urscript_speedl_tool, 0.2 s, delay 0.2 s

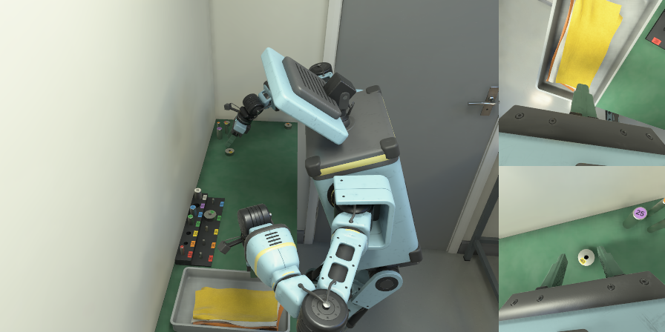R -92 1073 1604, -51 86 4, 9 0 100, 57. L 10 996 815, 0 100 0, -8 0 100, 0. Base. Camera 1148, 0 60 80, 100 0 0

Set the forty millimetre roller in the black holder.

speedl(in_tool([-0.006, 0.003, 0.011, 0.00, 0.00, 0.00]), a=5) # right
rq_move(122) # right
speedl(in_tool([0.000, 0.000, 0.000, 0.00, 0.00, 0.00]), a=5) # left
rq_move(255) # left
set_base([0.000, 0.000, 0.00])
